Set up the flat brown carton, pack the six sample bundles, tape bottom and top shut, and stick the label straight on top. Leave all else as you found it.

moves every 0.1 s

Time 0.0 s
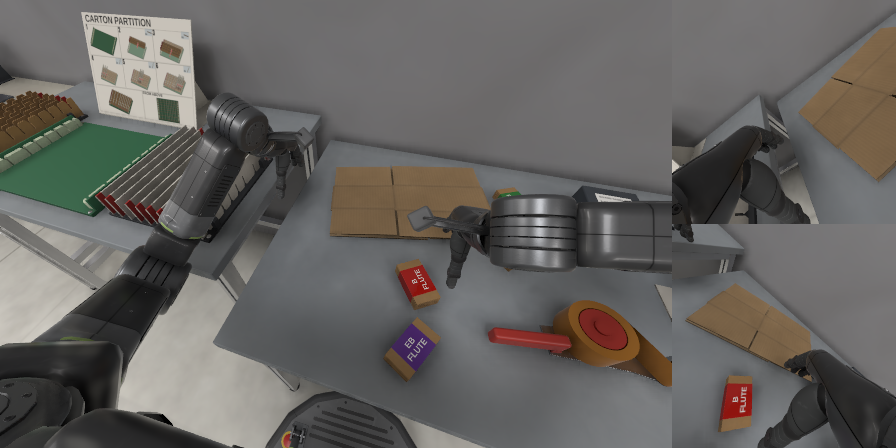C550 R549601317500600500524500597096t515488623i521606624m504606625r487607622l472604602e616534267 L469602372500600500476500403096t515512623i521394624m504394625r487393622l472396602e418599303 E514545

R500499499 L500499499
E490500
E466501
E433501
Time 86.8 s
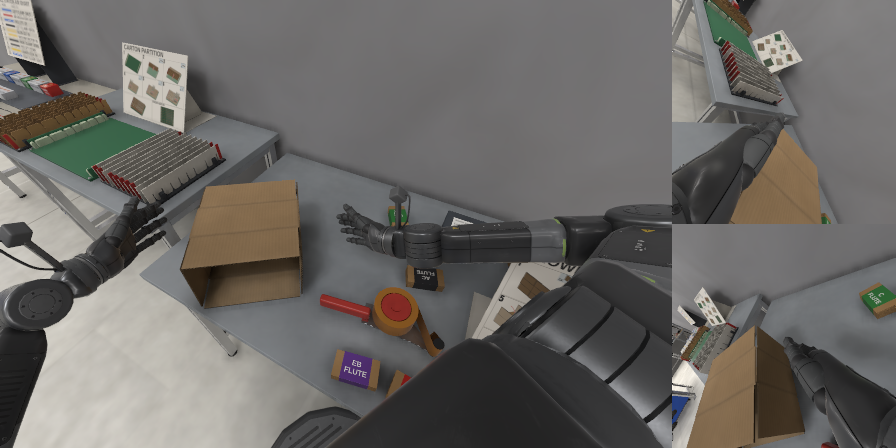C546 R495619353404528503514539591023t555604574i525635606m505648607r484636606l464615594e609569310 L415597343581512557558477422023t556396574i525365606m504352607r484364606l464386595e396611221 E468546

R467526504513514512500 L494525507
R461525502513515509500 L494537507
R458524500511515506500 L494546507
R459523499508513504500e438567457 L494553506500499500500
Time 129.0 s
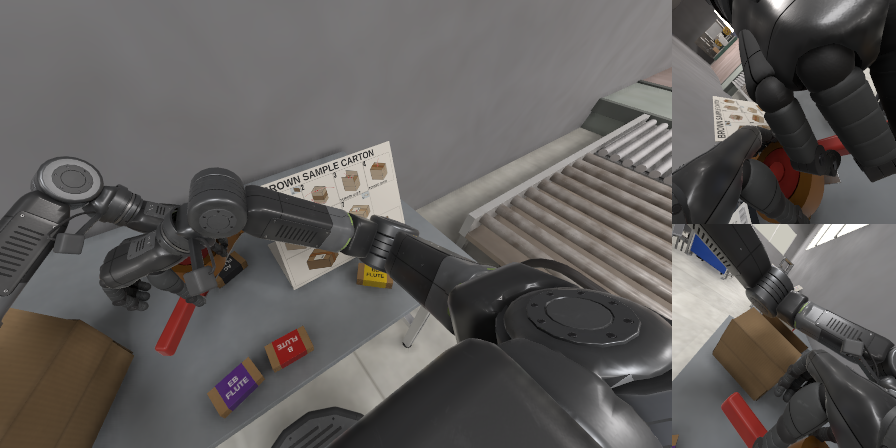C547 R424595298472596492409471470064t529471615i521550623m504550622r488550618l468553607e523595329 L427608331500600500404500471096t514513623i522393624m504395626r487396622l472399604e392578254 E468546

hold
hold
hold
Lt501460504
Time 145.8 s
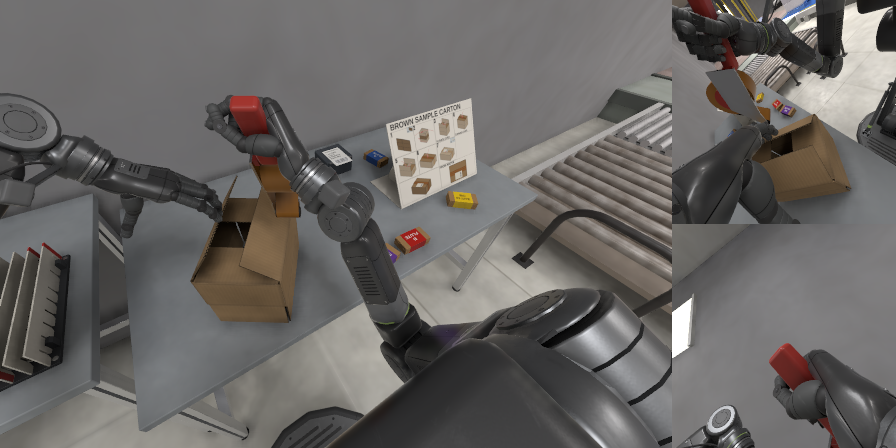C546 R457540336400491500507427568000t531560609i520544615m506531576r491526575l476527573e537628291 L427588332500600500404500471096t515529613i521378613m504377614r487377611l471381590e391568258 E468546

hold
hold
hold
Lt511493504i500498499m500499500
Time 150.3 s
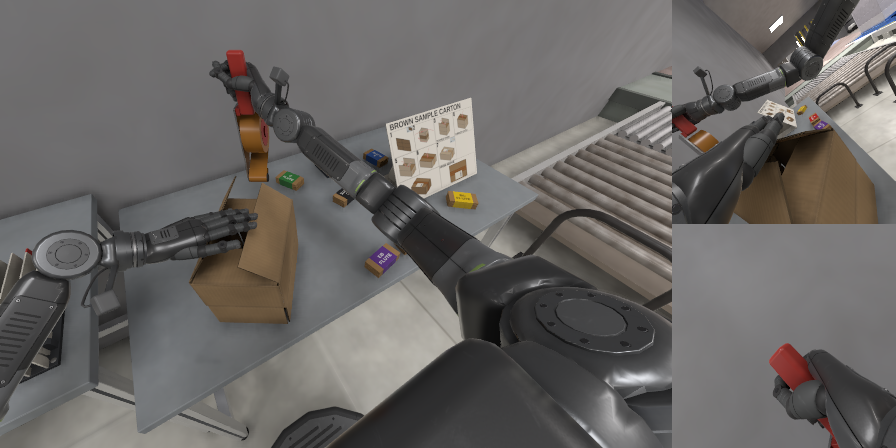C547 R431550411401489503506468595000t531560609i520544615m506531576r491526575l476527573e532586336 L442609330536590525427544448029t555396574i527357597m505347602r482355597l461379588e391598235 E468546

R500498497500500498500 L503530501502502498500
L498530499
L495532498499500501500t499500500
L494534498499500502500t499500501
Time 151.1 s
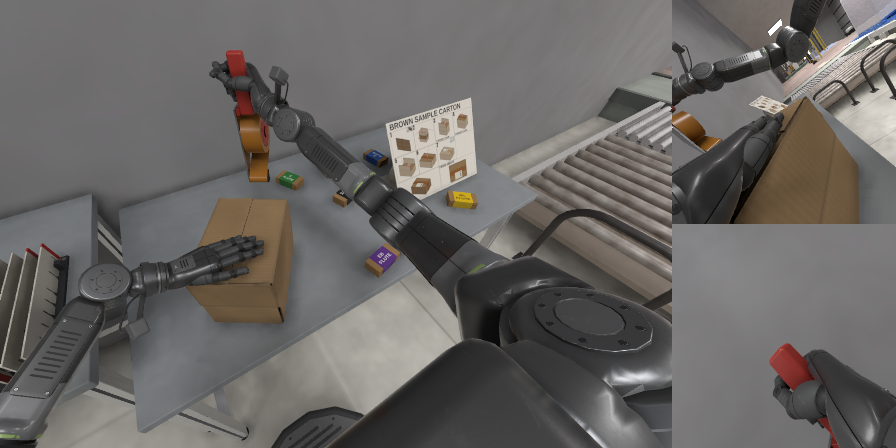C547 R431550411401490503506468595000t531560609i520544615m506531576r491526575l476527573e531587336 L441632331538589526427546450030t554396574i527356596m505346600r482354596l461378586e396606233 E468546

Ll499499498
R500498499 Lt499500502m499501502
Lt500500501i500501502r500501502l499499498
Lt500501501i500502502m499502503r500502502l500501500
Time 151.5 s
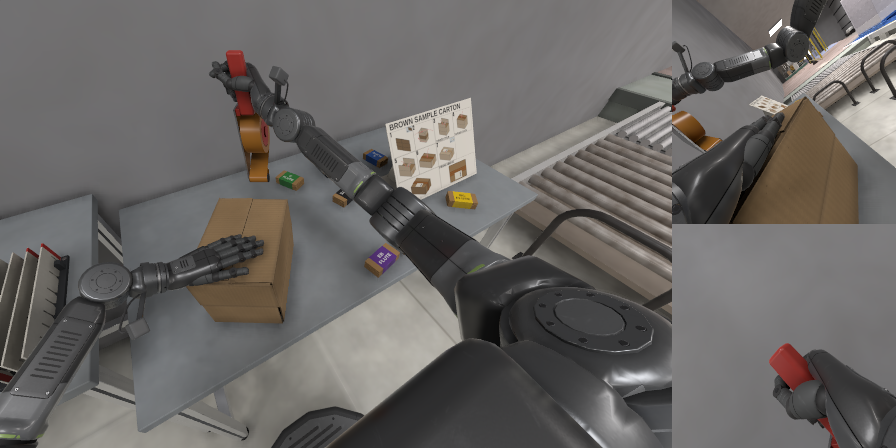C546 R431549411401490503506468595000t531560609i520544615m506531576r491526575l476527573e531587336 L441632331538589526427546450031t555396574i527355596m504345601r482354596l460376584e396606233 E468546

L499505499499500502500t501501501m500502502r500502502l500501501
Li500501500m500503503r500501500
R500498500 Lt501501502i500502502r500502502
R500498500 Li499502503
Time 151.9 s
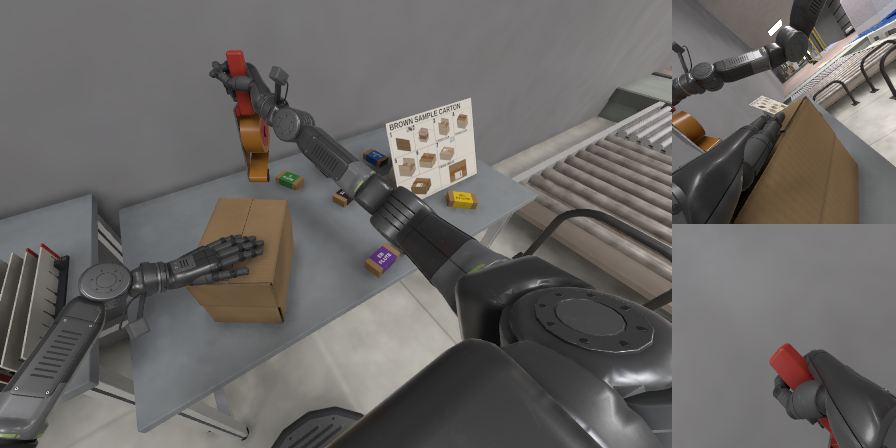C547 R431549411401490503506468595000t531560609i520544615m506531576r491526575l476527573e531586336 L441632331538589526427546450030t556396574i527356596m504346601r482355596l460377585e396606233 E468546

Lt500501502r500502503
L499506498t501501501r500502503
Lm499503503
hold
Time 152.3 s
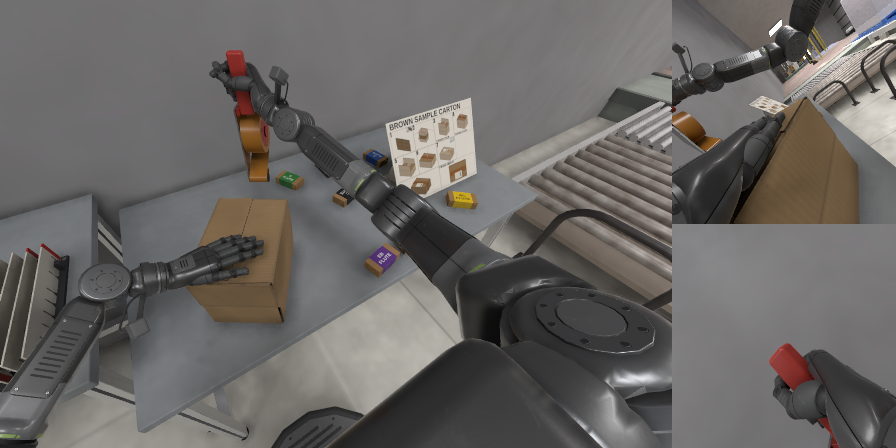C547 R430550411401490503506468595000t531560609i520544615m506531576r491526575l476527573e531585337 L441632331538589526427546450030t556396574i527356596m504346601r482355597l460377585e396606233 E468546

R498508500498500499500 Li500503503r500502502
R495525500494500499500 Lm499503504
R492539500491499499500e503501500
R491543500490499499500e506494504
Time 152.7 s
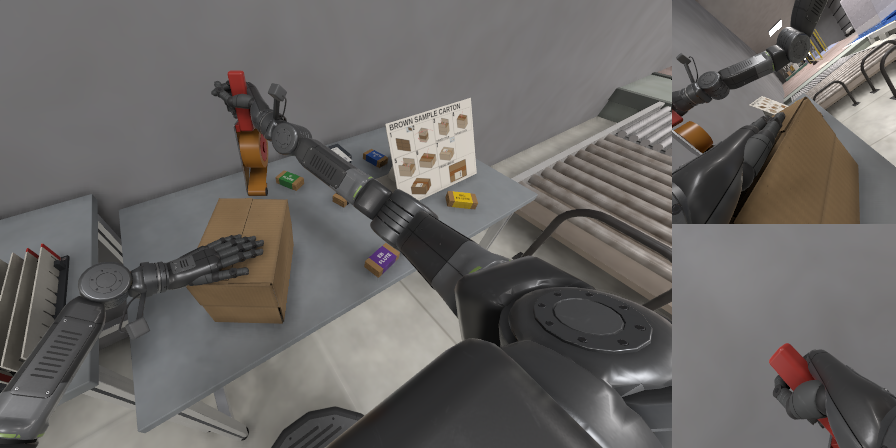C547 R428562411400491503505478597000t531560609i520544615m506531576r491526575l476527573e531587336 L441632331538589526427546450030t556396574i527356596m504346601r482355597l460377585e396606233 E468546

R493532499491499499500e498502499 Lt500501501
R494519495492499499500e486520487
R498508496492500499500e480527481 Li499503503
R501509498491501498500e478528478 Lr499502503
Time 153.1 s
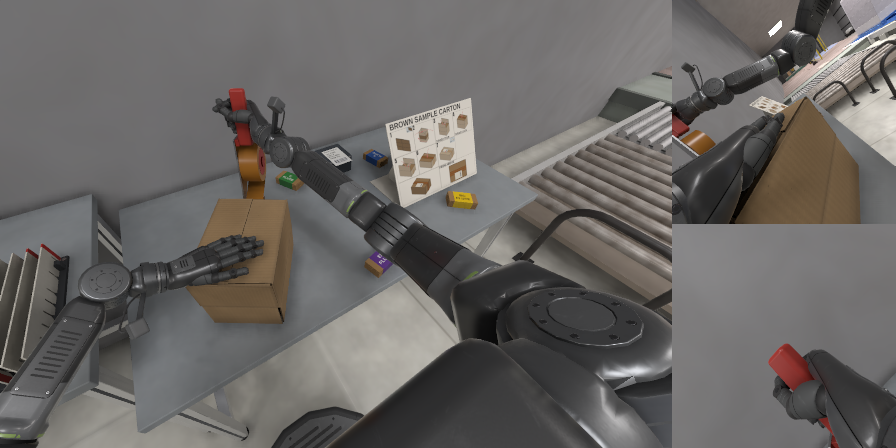C547 R427570410400491503504489599000t531560609i520544615m505531576r491526575l476528573e528593332 L441632331538589526427546450030t555396574i527357596m504346602r483355597l460377585e396606233 E468546

R503509499492502498500 Lt500501501
R501502499495501499500 Lt499500502i499503504
Lt501501501r500502501
R499499499497500500500 Lt501501501r500502502
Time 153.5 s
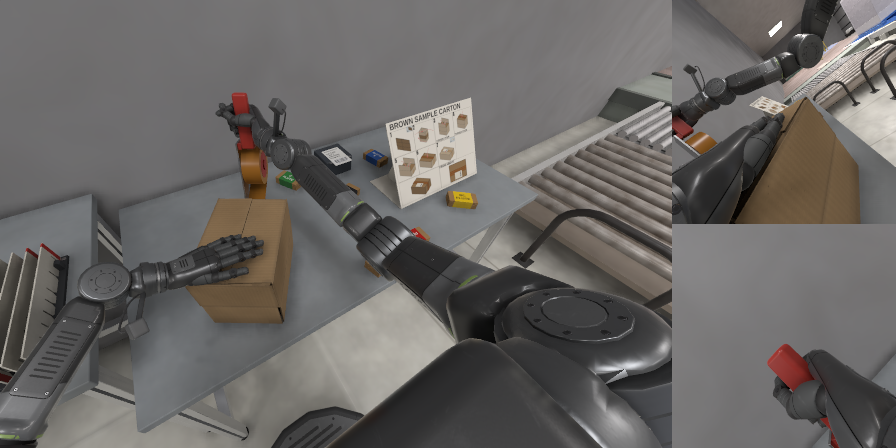C547 R427571410400492504505492600000t531560609i520544615m505531576r491526575l476528574e525598328 L441632331538589526427546450030t555396575i527357597m504346602r482355598l460377585e396606233 E468546

Lm500503503r500501501
R499499497 Lt500500501r500502502
R498498493 Lt501501501
R499498492 Lt500500501r500502501
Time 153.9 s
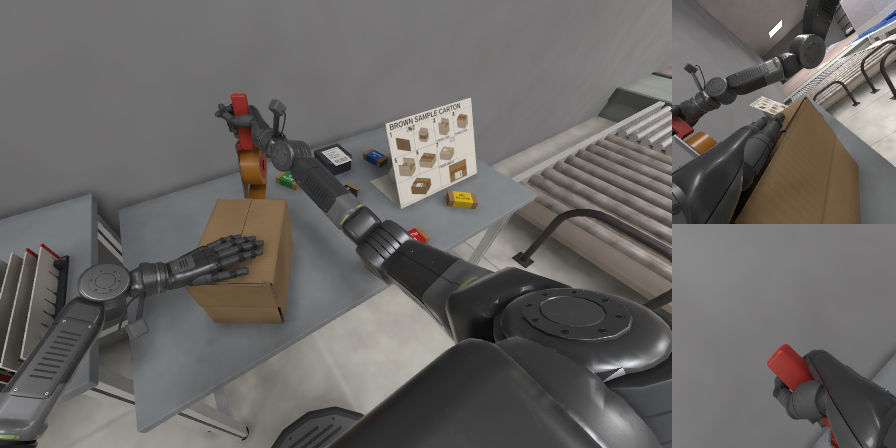C547 R427571408400492504505491600000t531560609i520544615m505531576r491527575l476528574e525599327 L441632331538589526427546450030t555396575i527357597m504347602r482355597l460377585e396606232 E468546

R499499495 Lr500502502
hold
Lm500503504r501502502
Lt500501501
R498498497 Li500503503r501503503
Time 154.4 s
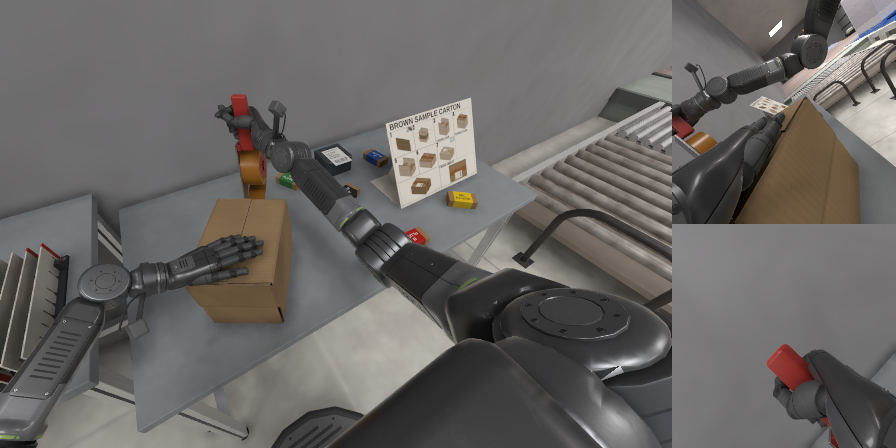C547 R427571408400492504505492600000t531560609i520544615m505531576r491527575l476528574e524600326 L441632331538589526427546450030t556396574i526357597m504346602r482356597l460377585e396606232 E468546

R499498494 Lr501502502
R499498493 Lm500504504
R499499495 Lt499500501
Lm500504503
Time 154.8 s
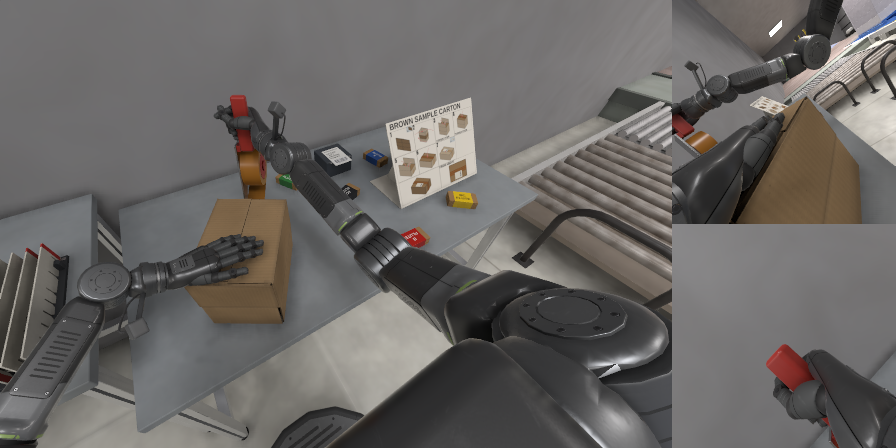C547 R427571406400492504505491600000t531560609i520544615m505532576r491527575l476528574e524602324 L441632331538589526427546450030t555396574i527357597m505347602r483356597l460377585e396606232 E468546

Lm500503503r500501502
Lm500503503
R498494500496500499500 Lm500504504r500502503
R497487502494500499500 L499506498m500503503
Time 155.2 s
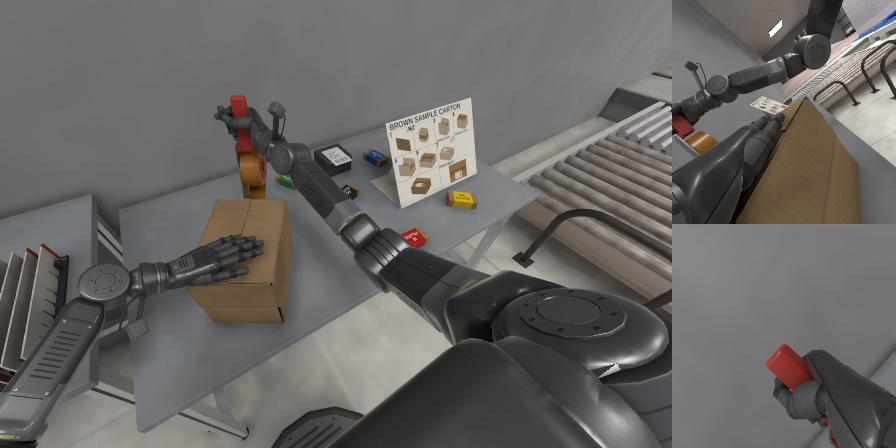C547 R427571406400492504505492600000t531560609i520544615m505532576r491527575l476528574e523602324 L441632331538589526427546450030t556396574i527357597m504347602r483355597l460377585e396606232 E468546

R496480503493500498500 Lm500504504
R496478502492500498500 Lm500503504
R497475495497500499500
R498474484504500499500 Lm500504504
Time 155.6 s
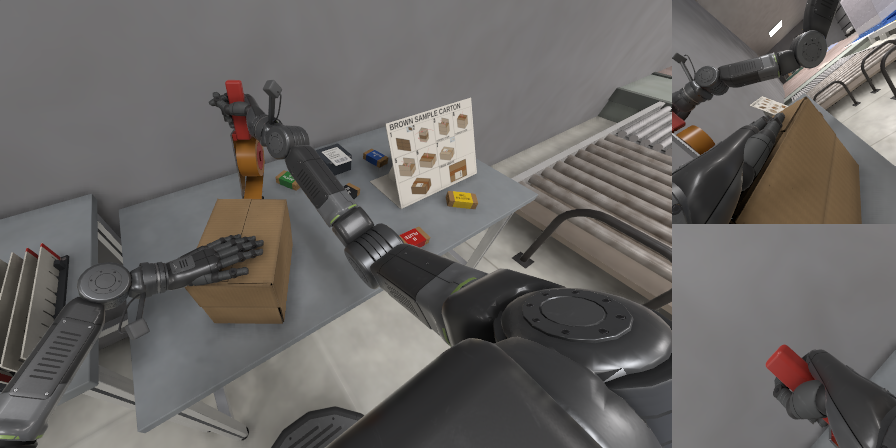C547 R427563407400493504505495600000t531560609i520544615m505532576r491527575l476528574e519599325 L441632331538589526427546450030t556396574i527357597m504347602r483355598l460377585e396606232 E468546

R499474474510500500500 Lm500504504
R500477469513500500500
R500483467514500500500 Lr500502502
R501488465515500500500
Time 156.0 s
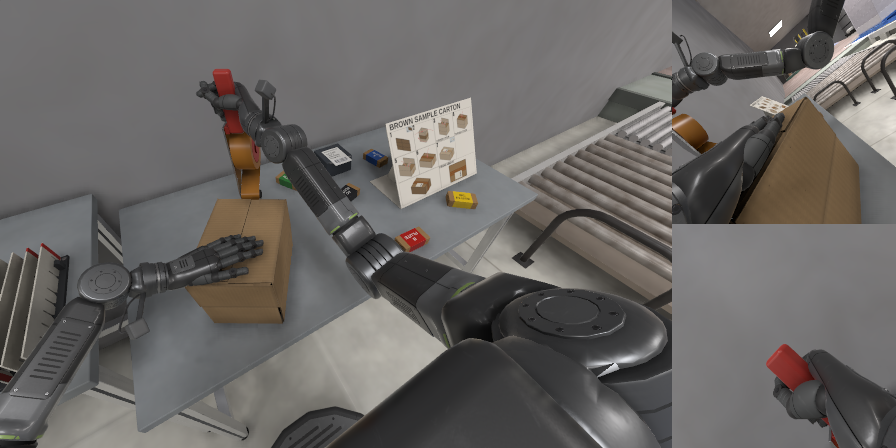C546 R427554395400492503505476597000t531560609i520544615m505532576r491527575l476528574e520604321 L441632331538589526427546450029t555396575i527357597m504347602r482355598l460377585e396606233 E468546

R501493463516500500500 Li499502503
R501496462517500500500
R501499462517500500500 Lt500500501m500504505
R502502461517499500500 Li499503503
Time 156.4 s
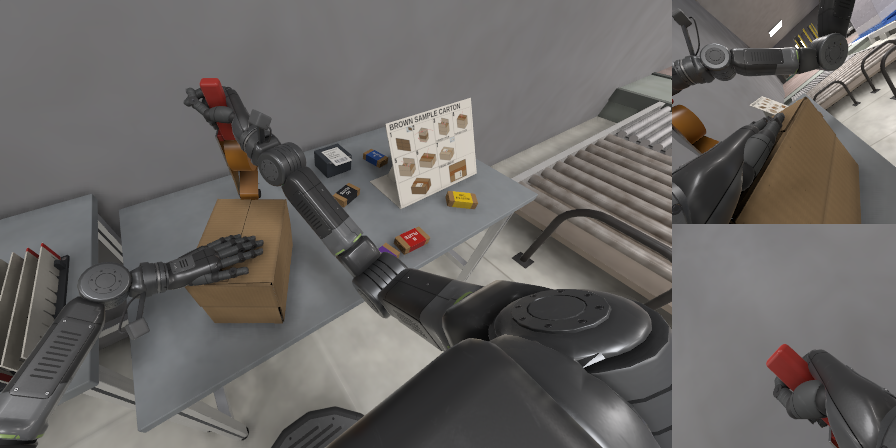C546 R427553380400491502506454589000t531560609i520544615m505532576r491527575l476528574e524611316 L441632331538589526427546450030t555396574i526356597m504347602r482355597l460377585e396606233 E468546

R502506461517499501500 Li499504504
R502511459517499501500 Lt501501500
R501515456517499500500 Lt500501500i500502502
R501518455517499500500 Lm500504504
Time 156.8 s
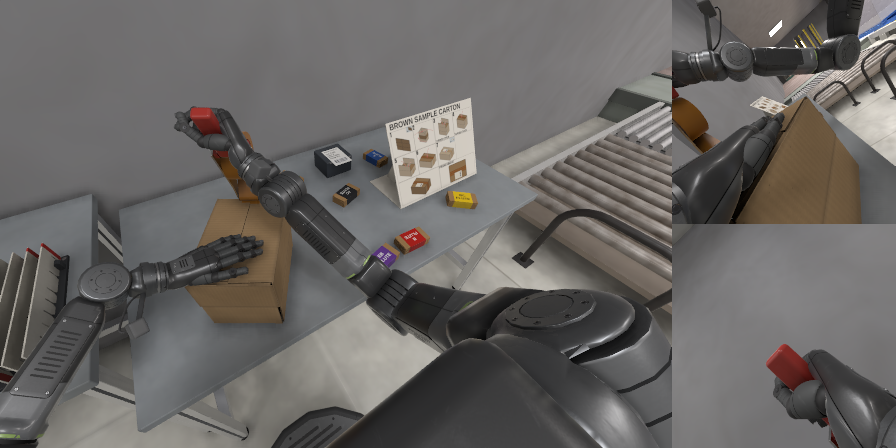C546 R428557362401489499506434575000t531560609i520544615m505532576r491527575l476528574e531618310 L440632331538589526427546450029t555396574i527357597m504347602r482355598l460377585e396606233 E468546

R501520454515499500500 Lt499500501
R502520451513499500500 Lt504501500
R501521449512499500500
R501522449511500501500 Lt500500501r500501502
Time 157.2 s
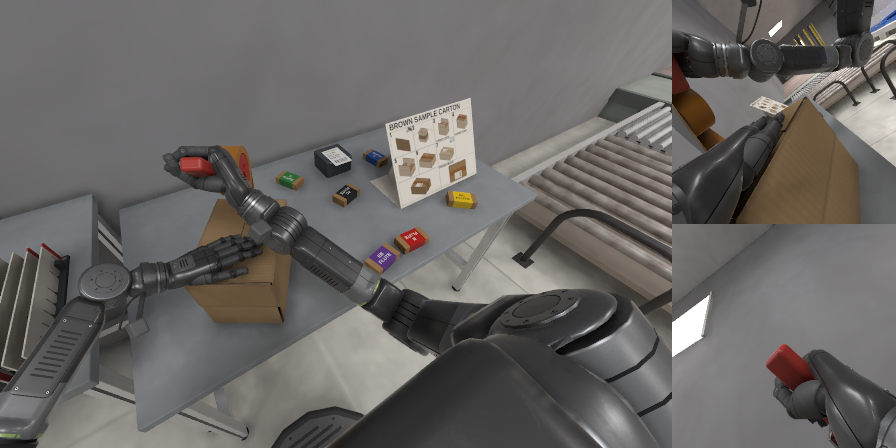C546 R429565342401490496506418557000t531560609i520544615m505532576r491527575l476528574e538623303 L440632332538589526427546450030t556396574i527356597m504347602r482355598l460377585e396606233 E468546

R501518461507500501500 Lt499500501
R500510481501499500500 Li500503503
R499504497 Lm501504504
hold
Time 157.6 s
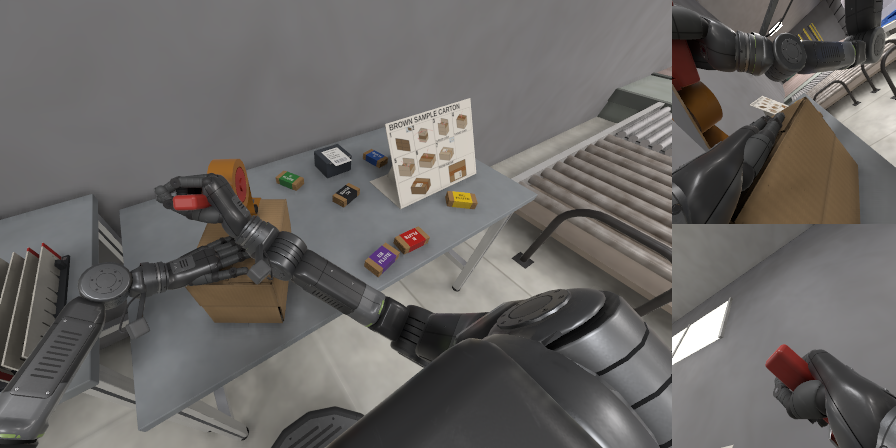C546 R429569331401490495507413549000t531560609i520544615m505532576r491527575l476528574e541626298 L440632332538589526427546450030t556396574i526357596m504347602r482355598l460377585e396606234 E468546

hold
L498491499m501504505
L494479499r500501501
L478478501499500502500i500501501m501502503r500499498
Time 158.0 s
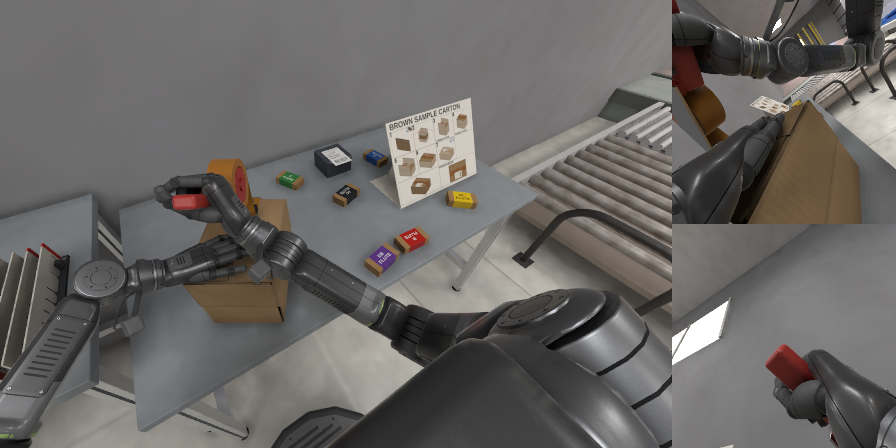C546 R429568331401490495507413549000t531560609i520544615m505532576r491527575l476528574e541626298 L439628331537589525426545449027t556396575i526359599m505350606r482356599l460377585e395604233 E468546

L461487501499499502500i500498498m500498497r500498497
L452495501498499502500m499497496r500499499
L452499500498499502500m499497496
L459505500i500499499r500501501
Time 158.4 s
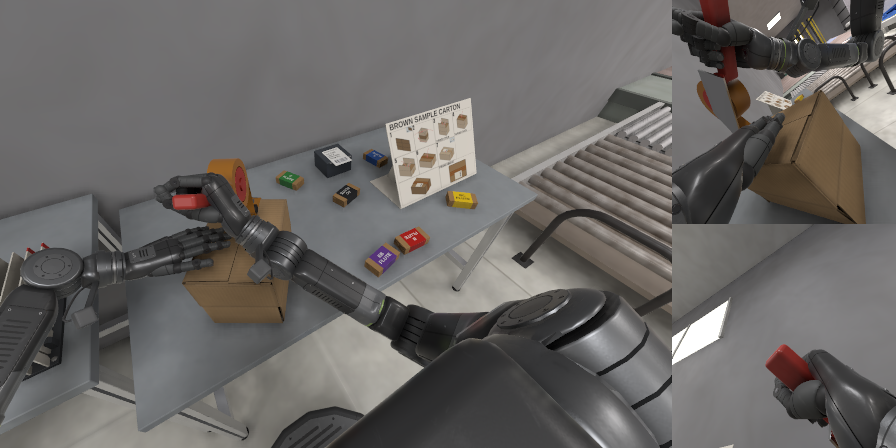C546 R429568331401490495507413549000t531560609i520544615m505532576r491527575l476528574e541626298 L424625331535591524426542448029t555396575i527357597m505348603r482354597l460377585e391599234 E468546

L470512500r500500499
L484518501r500500499
L496521500
Re500500499 L501514500
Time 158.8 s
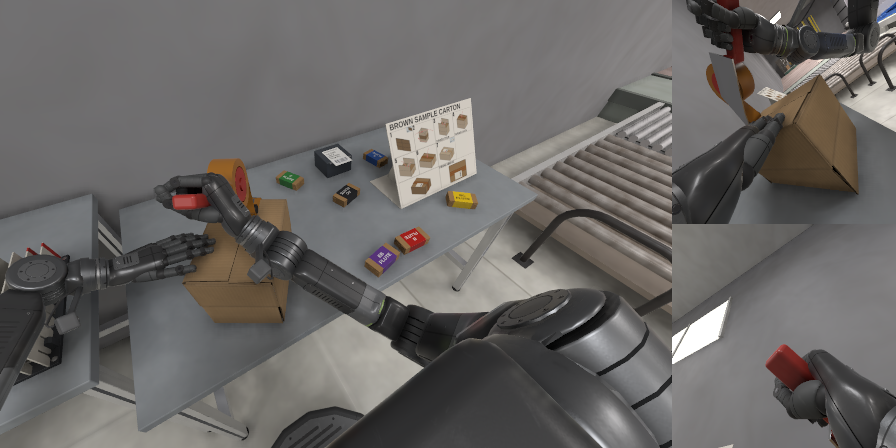C546 R429568331401490495506413549000t531560609i520544615m505532576r491527575l476528574e541626298 L413631332534591524426542448030t555396575i527356596m504346601r482355597l460377585e392599235 E468546

Re503498504 L501508499m500501502
Re504496507 Li500502503r500501502
Re505496509 Li500503504m500503503
Re505495510 Lt501501501r500502503
